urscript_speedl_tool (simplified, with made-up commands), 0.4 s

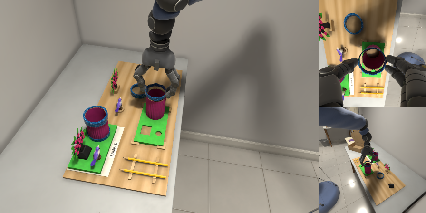R 29 554 614, 1 100 0, 99 -1 -15, 74, tips 0 -51 177, 15 45 178, -15 45 178. Base. Camera 1469, 5 72 69, 100 -7 0

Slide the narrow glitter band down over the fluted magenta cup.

speedl(in_tool([0.000, 0.013, 0.008, 0.11, -0.01, 0.00]), a=5)
rq_move(130)
set_thumb([0.000, -0.005, 0.000])
set_index([0.000, 0.006, 0.000])
set_middle([0.000, 0.006, 0.000])
set_base([0.000, 0.000, 0.000])
